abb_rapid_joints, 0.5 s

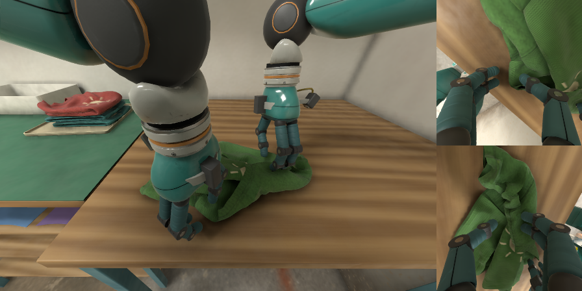R joints 81 41 -79 87 90 -86 -133, 444 -118 48, -18 -5 -98, -95 -24 19, 39, tips 0 -29 146, 12 28 147, -12 27 147. L joints 84 37 -89 118 -111 73 63, 332 26 31, 8 -6 -99, 78 -62 10, 33, tips 0 26 145, 12 -25 147, -12 -25 147. Torso joints 484. Base. Head 0 36. Camera 196 0 257, 81 0 -58, 0 -100 0
T_ROB_R: MoveAbsJ [80.8,41.3,-78.7,86.6,90.5,-85.5,-132.7], vmax, fine, tool0;
T_ROB_R: g_MoveTo 39.3;
T_ROB_R: Set_thumb [0.0,-28.8,145.7];
T_ROB_R: Set_index [11.5,27.8,146.6];
T_ROB_R: Set_middle [-11.5,27.5,146.8];
T_ROB_L: MoveAbsJ [84.0,37.5,-89.4,118.0,-111.4,72.9,62.9], vmax, fine, tool0;
T_ROB_L: g_MoveTo 33.5;
T_ROB_L: Set_thumb [0.0,25.8,145.3];
T_ROB_L: Set_index [11.5,-24.8,146.8];
T_ROB_L: Set_middle [-11.5,-24.7,146.6];
Set_torso [484.3];
Set_base [0.0,0.0,0.0];
Set_head [-0.1,35.6];

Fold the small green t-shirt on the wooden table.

T_ROB_R: MoveAbsJ [80.3,40.6,-80.5,85.6,90.0,-83.4,-133.2], vmax, fine, tool0;
T_ROB_R: g_MoveTo 40.0;
T_ROB_R: Set_thumb [0.0,-29.1,145.8];
T_ROB_R: Set_index [11.5,28.3,147.0];
T_ROB_R: Set_middle [-11.5,28.0,147.2];
T_ROB_L: MoveAbsJ [82.3,36.5,-90.5,116.4,-113.5,71.8,62.6], vmax, fine, tool0;
T_ROB_L: g_MoveTo 34.1;
T_ROB_L: Set_thumb [0.0,26.1,145.4];
T_ROB_L: Set_index [11.5,-25.1,146.9];
T_ROB_L: Set_middle [-11.5,-25.3,146.8];
Set_base [0.0,0.1,0.0];
